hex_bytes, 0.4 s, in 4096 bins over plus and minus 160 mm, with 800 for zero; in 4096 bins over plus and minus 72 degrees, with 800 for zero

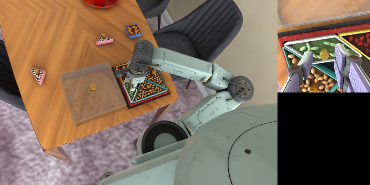R 107 726 346, 0 100 0, -25 0 97, 35. Base. Camera 1544, 18 91 38, 98 -19 0

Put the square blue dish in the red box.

754A31752800800800B4B800800800
